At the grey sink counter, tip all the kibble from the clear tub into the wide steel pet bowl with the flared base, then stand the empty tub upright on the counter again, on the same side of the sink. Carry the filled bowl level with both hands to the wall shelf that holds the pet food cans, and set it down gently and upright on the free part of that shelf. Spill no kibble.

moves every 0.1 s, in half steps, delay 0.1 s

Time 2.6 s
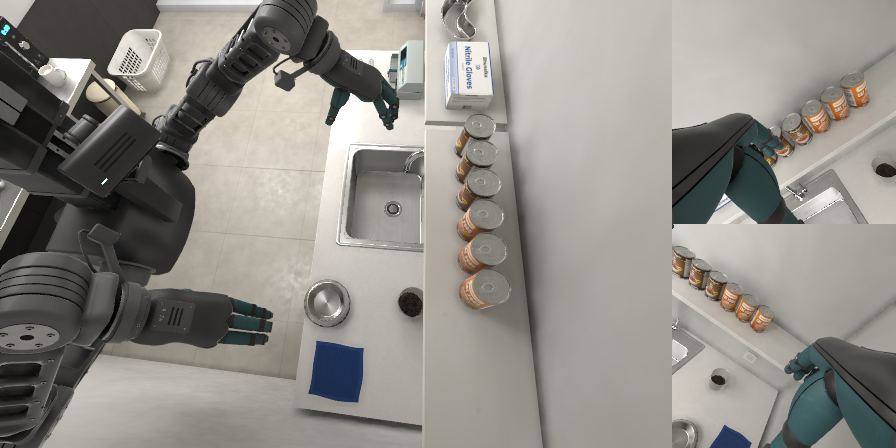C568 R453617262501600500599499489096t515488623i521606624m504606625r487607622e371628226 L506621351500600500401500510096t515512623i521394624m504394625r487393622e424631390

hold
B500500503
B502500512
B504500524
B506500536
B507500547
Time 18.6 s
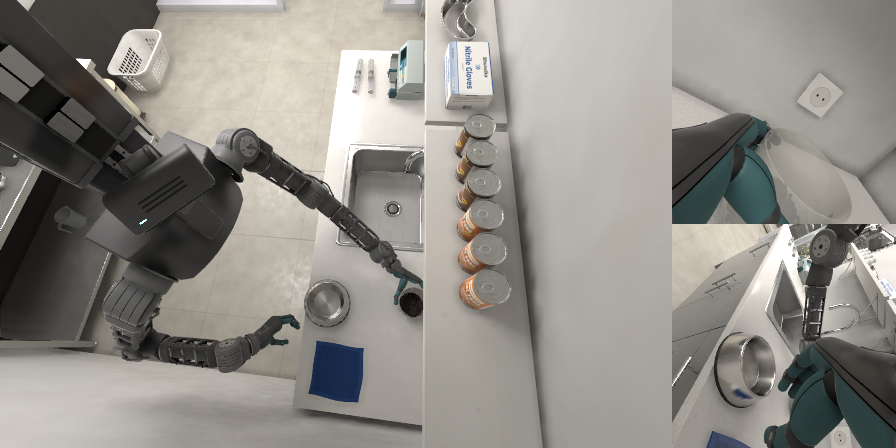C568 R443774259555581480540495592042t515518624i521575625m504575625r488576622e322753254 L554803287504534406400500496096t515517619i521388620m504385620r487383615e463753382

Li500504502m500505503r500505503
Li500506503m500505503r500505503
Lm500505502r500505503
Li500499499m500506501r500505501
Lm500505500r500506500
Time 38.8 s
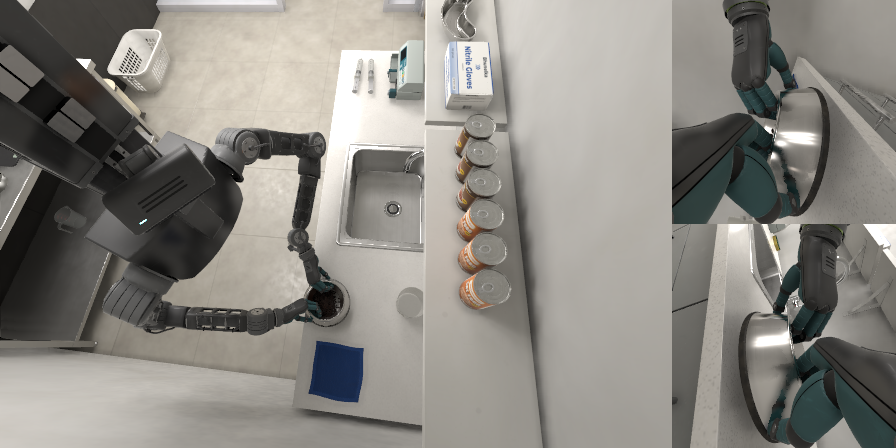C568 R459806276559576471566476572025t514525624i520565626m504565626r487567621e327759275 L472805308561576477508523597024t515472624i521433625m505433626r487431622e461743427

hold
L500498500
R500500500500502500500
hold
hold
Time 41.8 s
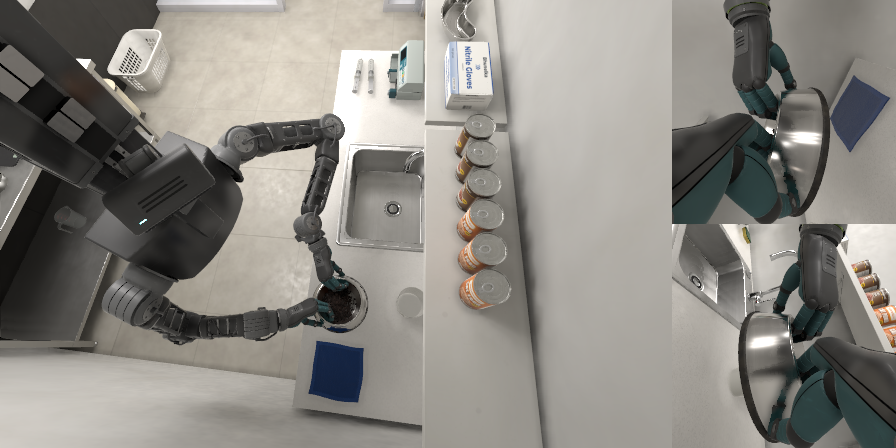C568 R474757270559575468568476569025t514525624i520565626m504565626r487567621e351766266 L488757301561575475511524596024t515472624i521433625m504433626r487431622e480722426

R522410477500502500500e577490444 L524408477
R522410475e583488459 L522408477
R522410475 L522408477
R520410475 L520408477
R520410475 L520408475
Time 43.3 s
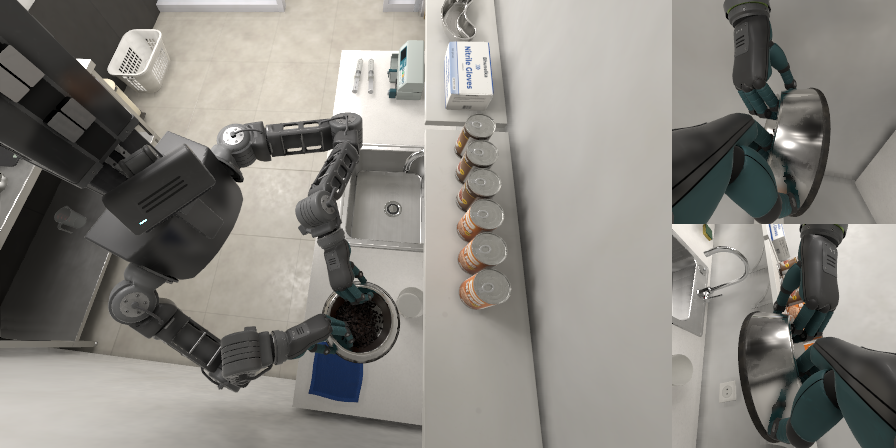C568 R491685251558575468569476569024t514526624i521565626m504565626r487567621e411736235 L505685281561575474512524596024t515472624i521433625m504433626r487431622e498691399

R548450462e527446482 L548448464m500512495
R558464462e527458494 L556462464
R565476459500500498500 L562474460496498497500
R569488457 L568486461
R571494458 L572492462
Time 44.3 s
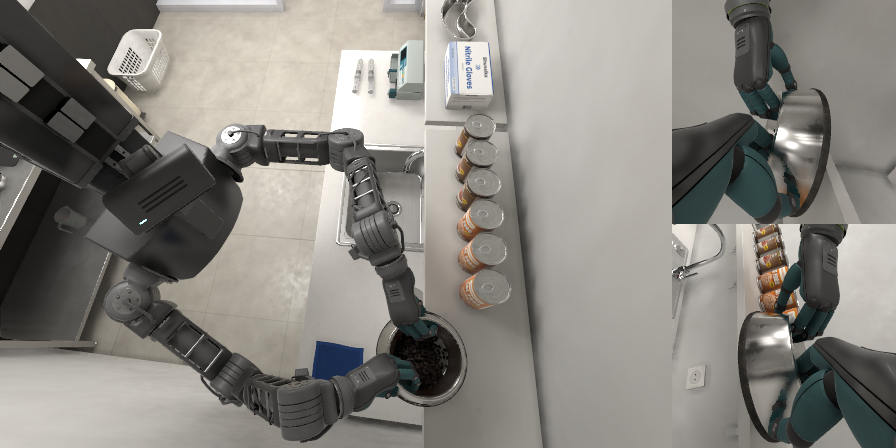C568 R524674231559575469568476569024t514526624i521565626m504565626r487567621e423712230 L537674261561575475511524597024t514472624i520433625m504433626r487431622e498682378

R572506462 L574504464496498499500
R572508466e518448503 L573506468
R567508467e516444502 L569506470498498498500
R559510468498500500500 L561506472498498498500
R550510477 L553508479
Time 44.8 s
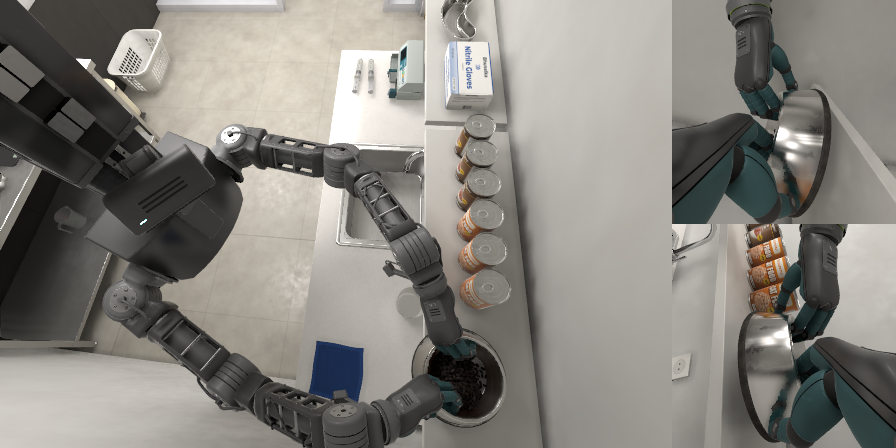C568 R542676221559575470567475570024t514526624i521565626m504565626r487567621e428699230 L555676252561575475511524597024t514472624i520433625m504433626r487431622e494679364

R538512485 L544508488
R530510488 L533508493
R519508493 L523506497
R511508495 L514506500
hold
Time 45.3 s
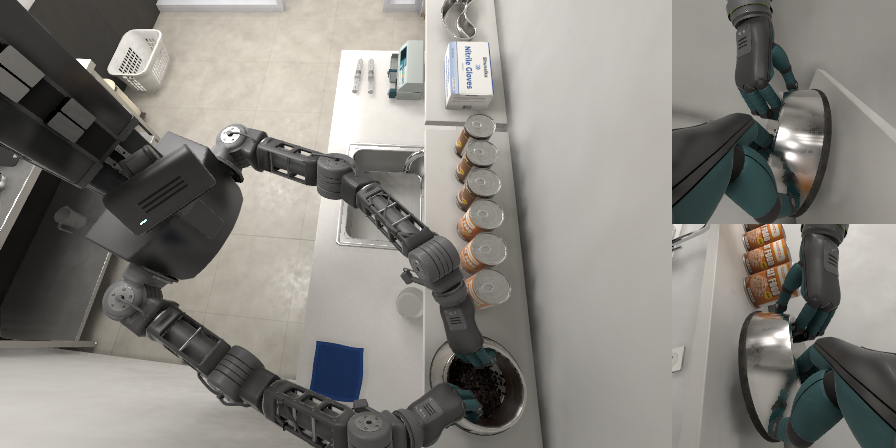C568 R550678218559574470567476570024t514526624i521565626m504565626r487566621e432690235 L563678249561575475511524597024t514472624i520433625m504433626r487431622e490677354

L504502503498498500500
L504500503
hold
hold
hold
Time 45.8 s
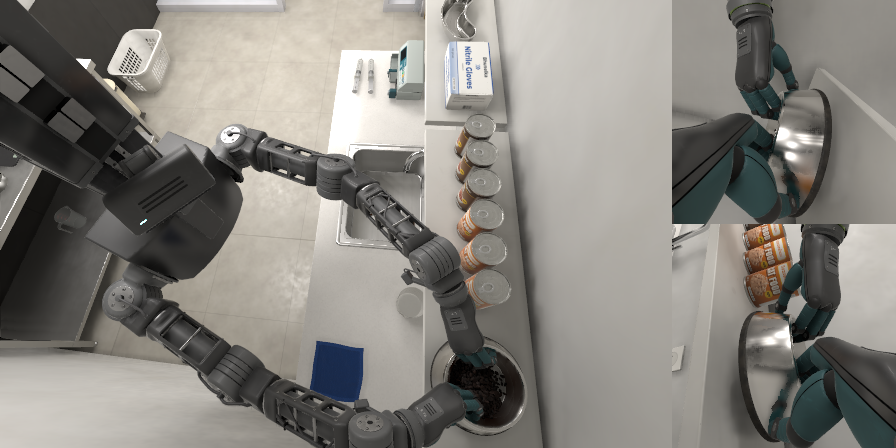C568 R550678218559574469567476570024t514526624i521565626m504565626r487566621e432690235 L563678249561575475510524597024t514472624i520433625m504433626r487431622e490677354

hold
hold
hold
hold
Lt506470488
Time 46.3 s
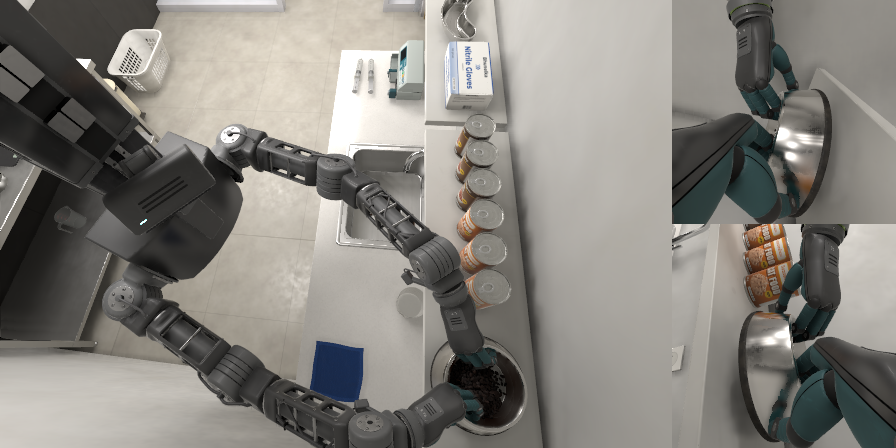C568 R550678218559574469567476570024t514526624i521565626m504565626r487566621e432690235 L563678249562575475510524597024t514472624i520433625m504433626r487431622e490677354

hold
hold
hold
hold
R500504498 L504504503
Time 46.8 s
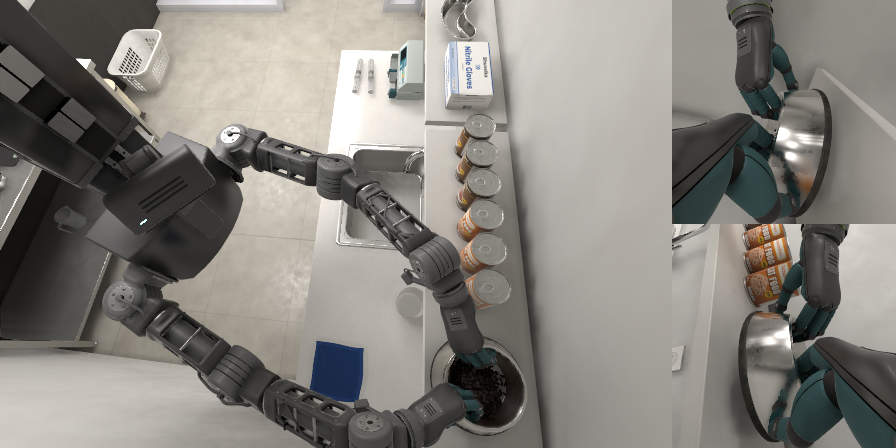C568 R550678218559574469567476570024t514526624i521565626m504565626r487566621e432690235 L563678249562575475510524597024t515472624i521433625m504433626r487431622e490677354

R502508498 L506508503496498499500
R502516500498500500500 L506518503
R504522501496500501500 L508524503496498501500
R502524500 L506526503494498501500
R502520500498502502500 L506524503
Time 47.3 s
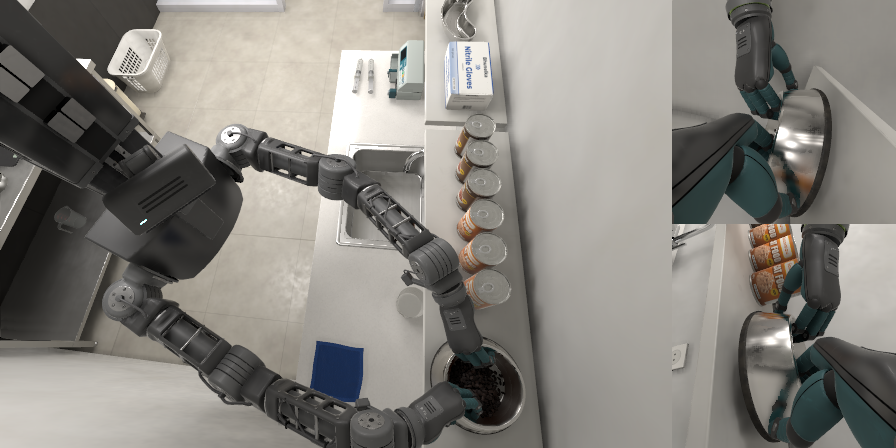C568 R551681218559574468567477571024t514526624i521565626m504565626r487566621e432691235 L564682249561575474510525596024t515472624i521434625m504433626r487431622e491679355

R502518500 L506520503496500501500
R502514498 L504514503
R500514498 L504512503
R498512498 L502510502
R500508498 L502508500
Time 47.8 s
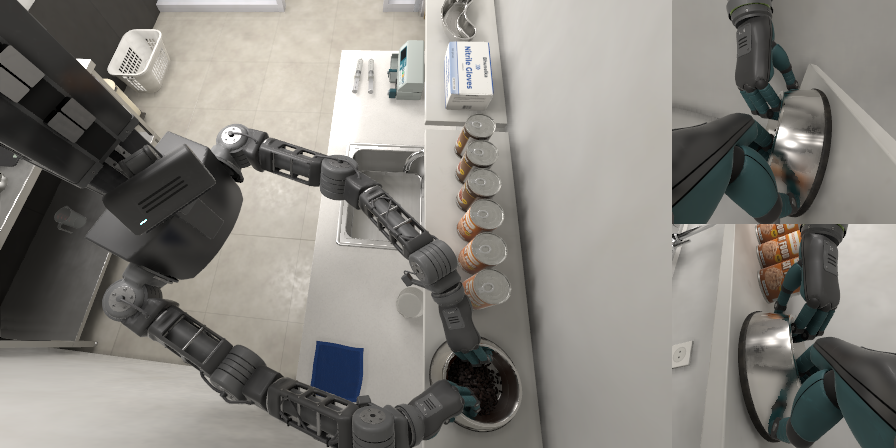C568 R551685219559574467567478571024t514526624i521565626m504565626r487567621e432694235 L564686250561575473510527596024t515472624i521433625m504433626r487431622e492683357

R500506498
hold
hold
L502500502
Lm500513494
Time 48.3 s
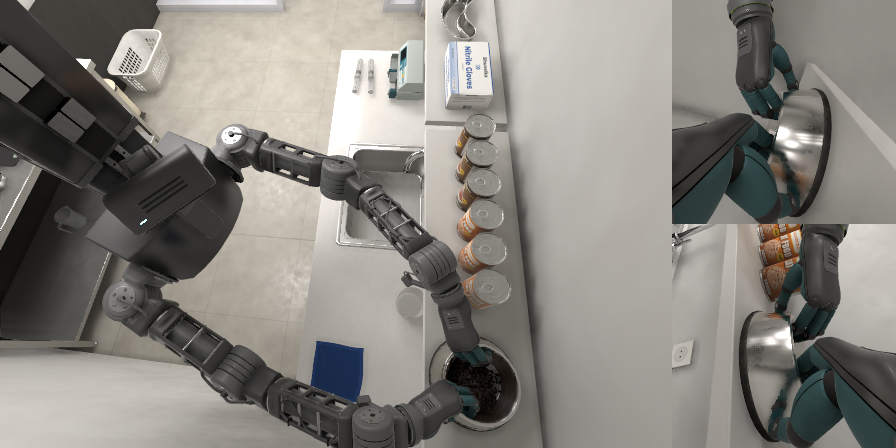C568 R551686218559574467567478571024t514526624i521565626m504565626r487566621e431695235 L564687249561575473510527596024t515472624i521433625m504433626r487431622e492684357

hold
hold
hold
hold
hold
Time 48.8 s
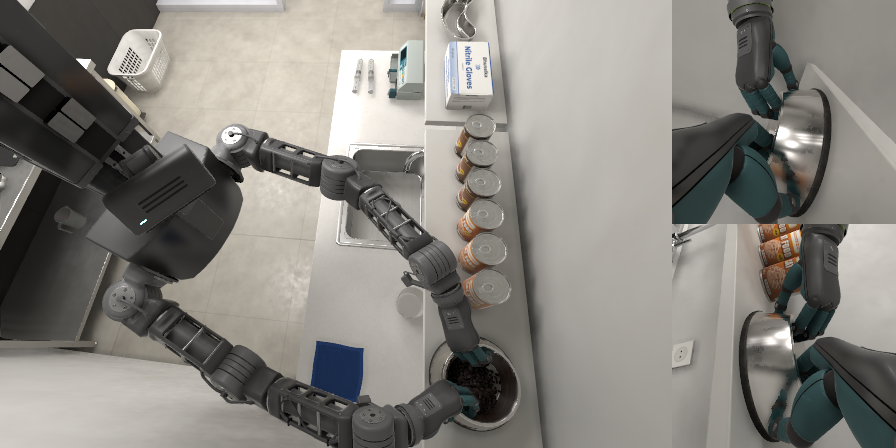C568 R551686218559574467567478571024t514526624i521565626m504565626r487567621e431695235 L564687249561575473510527596024t515472624i521433625m504433625r487431622e492684357

hold
hold
hold
hold
hold
hold
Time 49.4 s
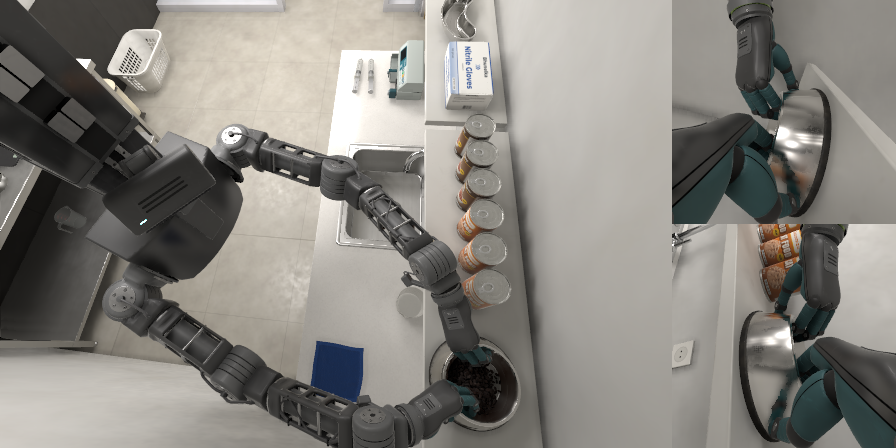C568 R551686218559574467567478571024t514526624i521565626m504565626r487566621e431695235 L564687249561575473510527596024t515472624i521433625m504433625r487431622e492684357

hold
hold
hold
hold
hold
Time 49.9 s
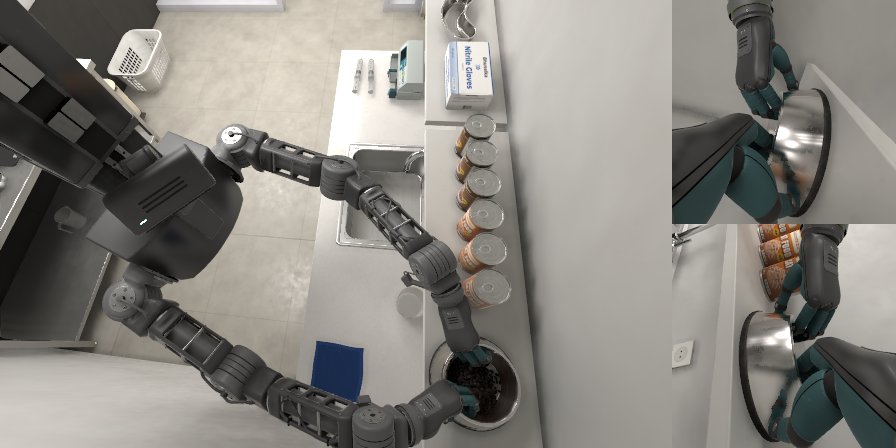C568 R551686218559574467567478571024t514526624i521565626m504565626r487566621e431695235 L564687249561575473510527596024t515472624i521433625m504433625r487431622e492684357

hold
hold
hold
hold
hold
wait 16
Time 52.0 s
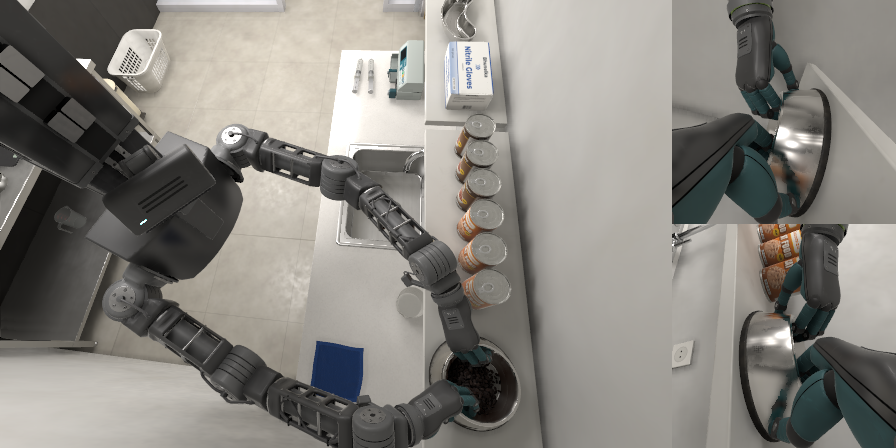C568 R551686218559574467567478571024t514526624i521565626m504565626r487566621e431695235 L564687249561575473510527596024t515472624i521433625m504433625r487431622e492684357

hold
hold
hold
hold
hold
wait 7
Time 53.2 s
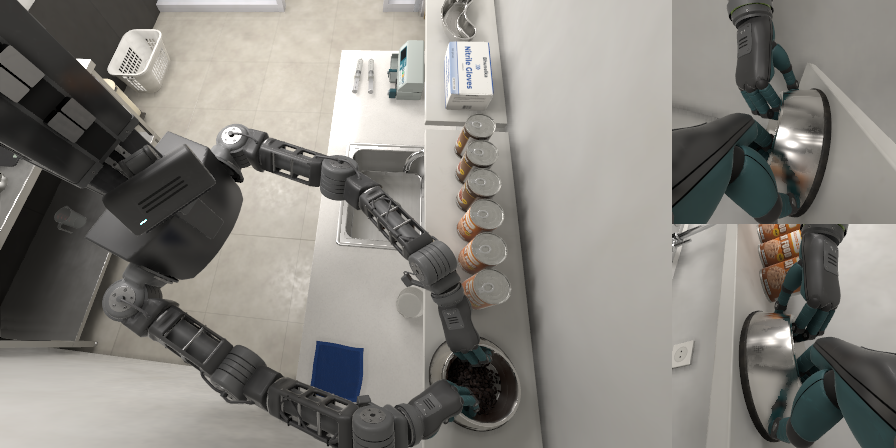C568 R551686218559574467567478571024t514526624i521565626m504565626r487566621e431695235 L564687249561575473510527596024t515472624i521433625m504433625r487431622e492684357

R500502498 L502502502
R500504498 L502504502
R498506500 L502506502
R498506500 L502506500
R498508498
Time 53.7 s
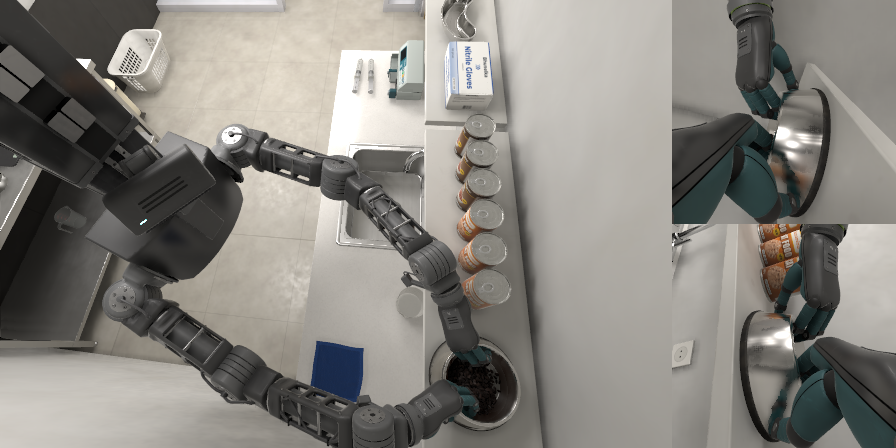C568 R551686218559574467567478571024t514526624i521565626m504565626r487566621e431695235 L564687249561574473510527596024t515472624i521433625m504433625r487431622e492684357

L502506502
hold
hold
hold
L502506502
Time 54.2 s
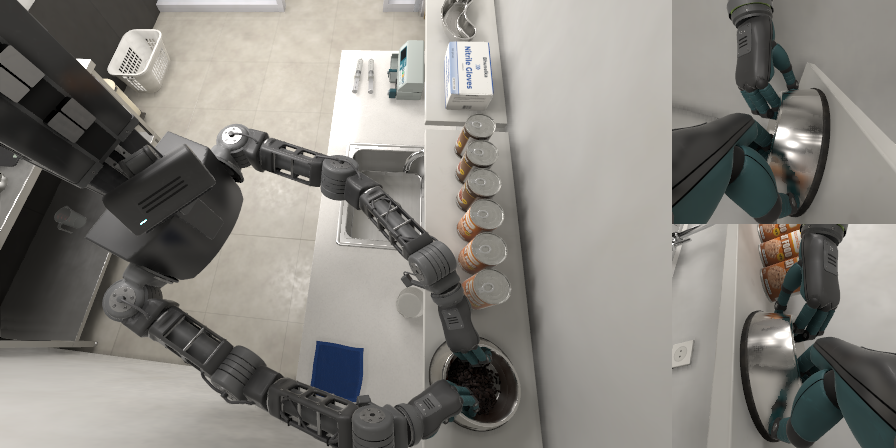C568 R551686218559574467567478571024t514526624i521565626m503565626r487567621e431695235 L564687249561574473510527596024t515472624i520433625m504433625r487431622e492684357

Ri499478492r500496499 L502508502500498500500t505473490i500516495m500512495r500505499
Rt504529490i499482493m501489495r500498499 Lt502487497i500507498m500506498r500502500
Rt503515496i499493497m501497498r500501500 Lt500501500i500499500m500499500r500499500
Rt502500500i500503499m500505499r500504500 Lt500503500i500498500m500498500r500497500
R500508500t501496500i500505499m500506499r500505500 Lt500504500i500496500m500496500r500496500
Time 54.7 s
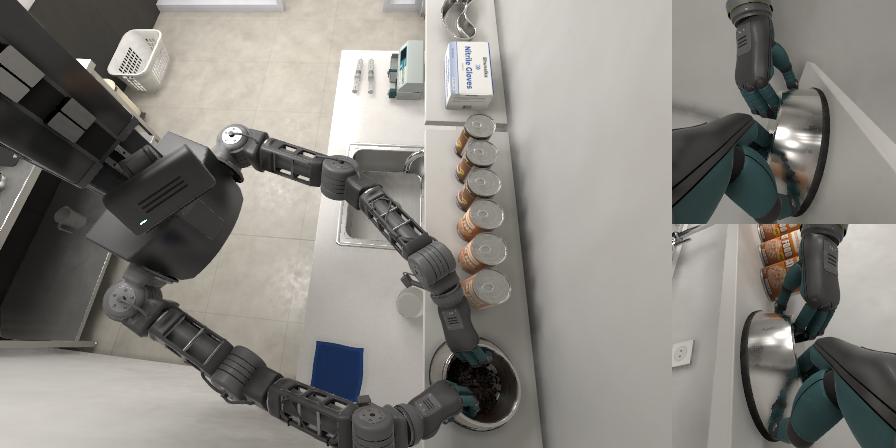C568 R551686218559574467567478571025t514527624i521567626m504566626r487568621e431695235 L565687249561574473510527596027t514474624i521432625m504431626r487429622e492684357

Rt501495500i500504499m500506499
Rt501495500i500503500r501503500 L500504500
Rm500501500r500500501 Lt501501500r500501500
Rt501500500 Lt501502500m500501500
R500496502t500501500r500499500 L500496500i500501500
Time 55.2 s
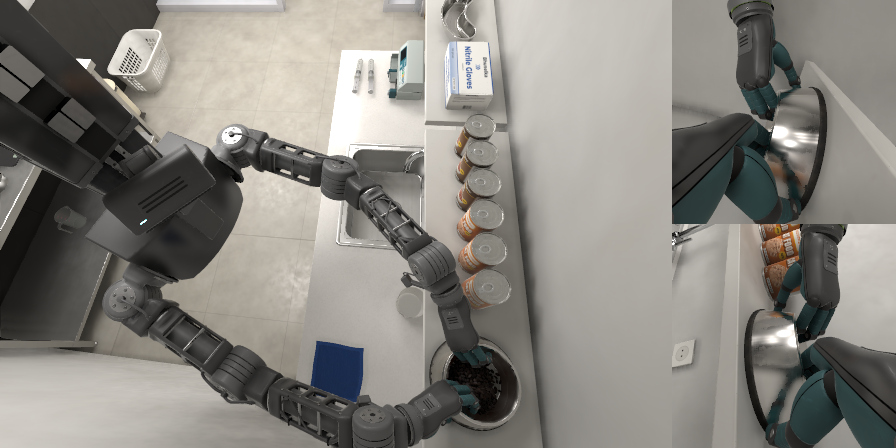C568 R551687218558574467567478571036t515521624i521572625m504572625r487573622e431696235 L565688250561574473509527596034t514477624i521428625m504428625r487427622e492685357

R498490502i500499500 L498490500t500501500
R498482502 L498482500
R498474500 L496474501r500501499
R494462501 L493464503
R489454505 L489452505t500499500
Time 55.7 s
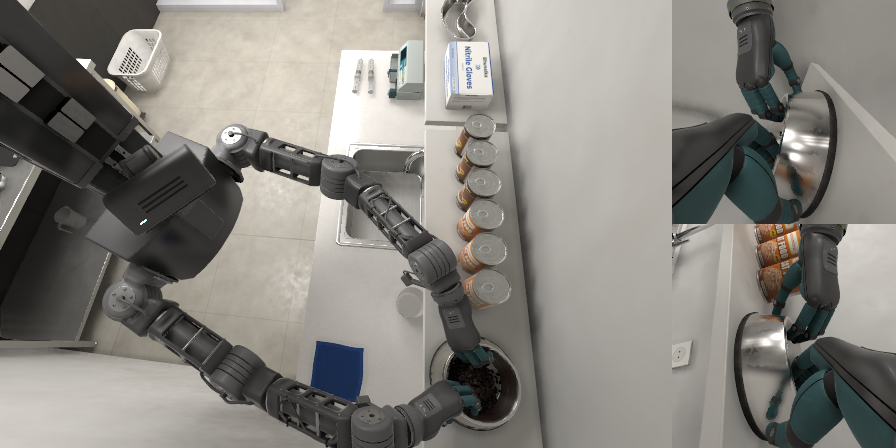C568 R551683218559574467567478571035t515522624i521572625m504572625r488572621e432694235 L564684250561574473509527596034t515478624i521429625m504429625r487428622e492683357

R480446509 L481446507e503470510
R472444512 L470444512
R457444516 L457446518
R445448520 L445448520
R434456525 L434454525
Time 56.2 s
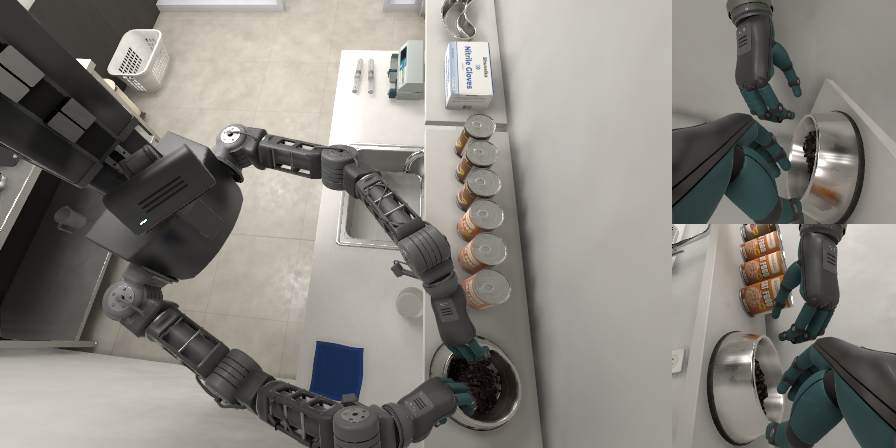C568 R543669222559574467567478571035t515522624i521572625m504572625r488572621e431690233 L557670253562574473509527596033t515478624i521429625m504429625r487428621e493677361

R430462526 L428460526
R432470525 L432470525
R441478520 L441478520
R456484514 L455486516502502502500
R470490510 L470490510e502492516
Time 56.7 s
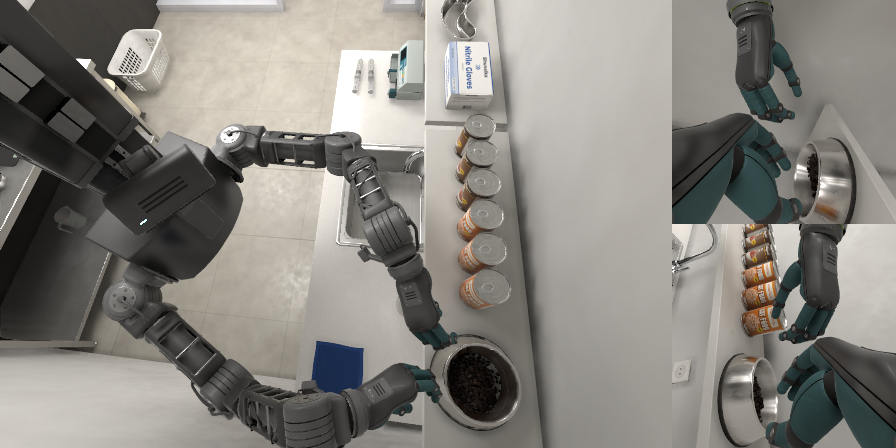C568 R526661228559574467567478571035t515522624i521572625m504572625r488572621e426696227 L540662259562574473509527596033t515477624i521429625m504429625r487428621e496676371

R485494506 L485494506
L493498503500500500500
hold
hold
hold
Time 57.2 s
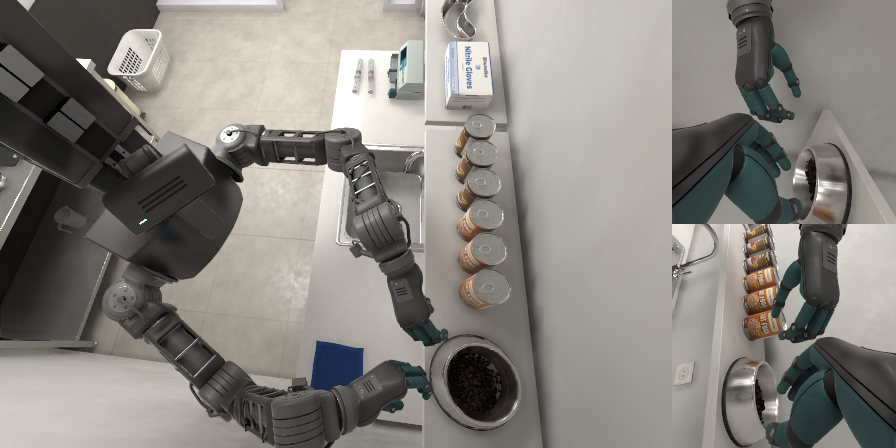C568 R523660229559574467567478571035t515522624i521572625m504572625r488572621e425697226 L537661260561574473509527596033t515477624i521429625m504429625r487428621e496675373

hold
hold
hold
hold
hold
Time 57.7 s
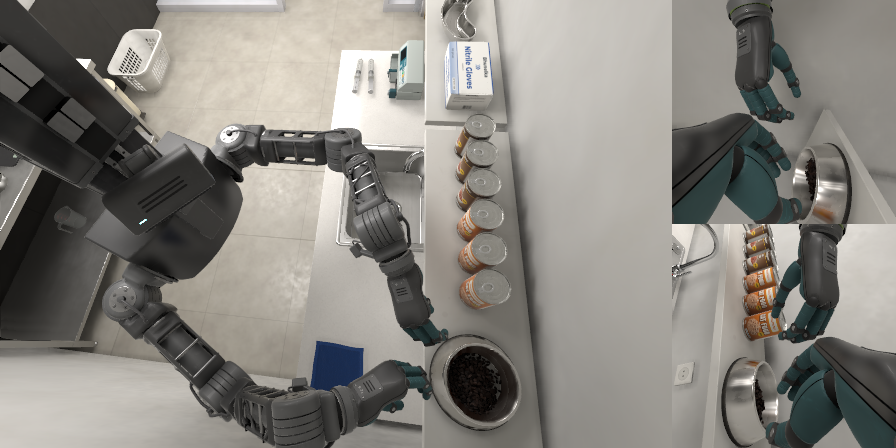C568 R523660229559574467567478571035t515522624i521572625m504572625r488572621e425697226 L537661260561574473509527596033t515477624i521429625m504429625r487428621e496675373

done
